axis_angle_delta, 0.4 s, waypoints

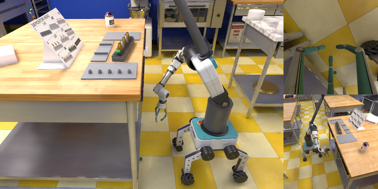R 374 -345 192, 14 -1 -99, -43 90 -7, 44, tips 0 -28 199, 25 14 199, -24 14 200. Base. Camera 563 1067 1438, -2 -83 -56, -100 4 -2

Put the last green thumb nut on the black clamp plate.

position: 0.0 0.0 0.0; rotation: 0.99 0.14 0.03 0.1; gripper: 4.4; thumb: 0.0 0.0 0.0; index: 0.0 0.0 0.0; middle: 0.1 0.0 0.0
base: 3.1 12.0 0.0
